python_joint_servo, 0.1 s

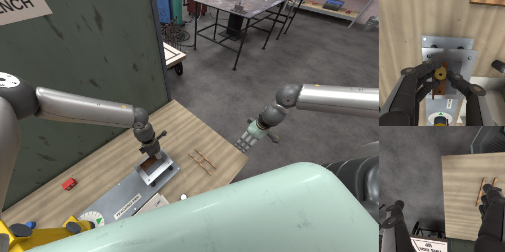R joints 101 84 -125 126 -65 -22 9, 375 -421 216, 15 -8 -99, -48 86 -14, 126, tips 0 -86 138, 23 85 140, 0 85 140, -23 84 140. L joints 94 11 -132 100 -49 -3 -156, 448 69 140, -1 0 -100, -89 -46 1, 21, tips 0 17 145, 23 -8 143, 0 -21 147, -23 -9 144. Torso joints 931. Base. Camera 123 -23 833, 54 -16 -83, -28 -96 0
right.servo_j([1.754, 1.460, -2.182, 2.194, -1.130, -0.388, 0.149])
right.gripper.move(0.126)
right.move_thumb(0.000, -0.086, 0.138)
right.move_index(0.023, 0.085, 0.140)
right.move_middle(0.000, 0.085, 0.140)
right.move_ring(-0.023, 0.084, 0.140)
left.servo_j([1.643, 0.196, -2.301, 1.753, -0.853, -0.045, -2.725])
left.gripper.move(0.021)
left.move_thumb(0.000, 0.017, 0.145)
left.move_index(0.023, -0.008, 0.143)
left.move_middle(0.000, -0.021, 0.147)
left.move_ring(-0.023, -0.009, 0.144)
torso.move(0.931)
base.move(0.000, 0.000, 0.000)

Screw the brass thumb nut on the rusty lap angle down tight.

right.servo_j([1.754, 1.459, -2.182, 2.194, -1.131, -0.388, 0.150])
right.move_thumb(0.000, -0.087, 0.138)
right.move_ring(-0.023, 0.085, 0.140)
left.servo_j([1.629, 0.208, -2.278, 1.746, -0.876, -0.050, -2.617])
left.move_thumb(0.000, 0.017, 0.144)
left.move_index(0.023, -0.010, 0.143)
left.move_ring(-0.023, -0.011, 0.144)
